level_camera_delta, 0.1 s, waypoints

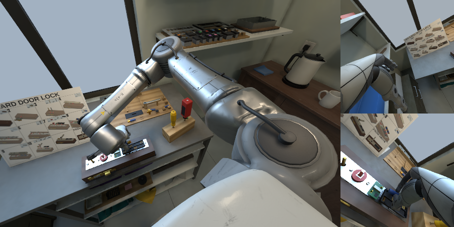R -209 563 342, 19 98 8, -40 0 92, 1, tips 18 39 123, 19 62 124, 7 49 68, -11 47 60. L -618 196 -129, 0 100 0, 63 0 -78, 104, tips 9 10 133, 25 -112 135, 7 -113 135, -11 -113 131. Base. Head -39 46. Camera 662, 0 72 70, 100 0 0

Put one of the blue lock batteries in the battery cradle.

R502504500500504504499t500508497i501492496m500499501r500500500 L500500501500500500500 B499499500 E504500
